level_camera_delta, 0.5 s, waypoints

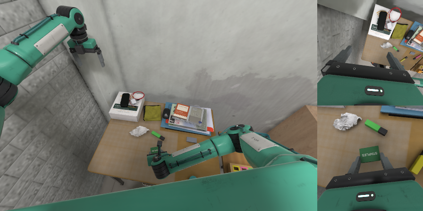R -15 793 279, -12 79 60, 98 1 18, 59. L -348 385 596, -1 100 0, 100 1 -6, 110. Base. Head -8 50. Camera 858, 0 77 63, 100 0 0

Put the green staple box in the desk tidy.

R582473462470442487491 L500500500500500500500 B500500500
